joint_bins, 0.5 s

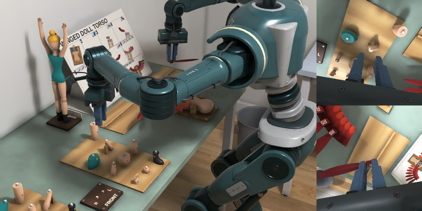R joints 88 43 -93 108 86 -85 -66, 440 -158 112, 3 1 -100, 74 67 3, 11. L joints 90 80 -91 109 -90 89 -138, 396 399 139, 0 0 -100, 21 -98 0, 22. Torso joints 315. Base. Camera -351 1396 909, 41 -76 -50, -88 -48 1

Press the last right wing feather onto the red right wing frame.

127 132 127 156 127 124 80 20 128 128 128 128 128 128 128 50 128 128 128 128
